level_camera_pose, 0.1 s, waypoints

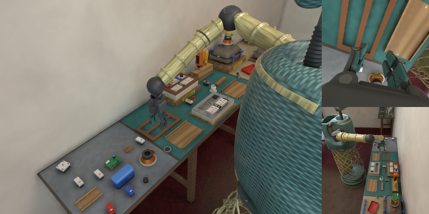R -58 831 954, 0 100 1, 78 0 -62, 53. Camera 933, -3 61 79, 100 6 0
R485708488500600501578500438053

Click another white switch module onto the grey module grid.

R464711480500600502580501440053
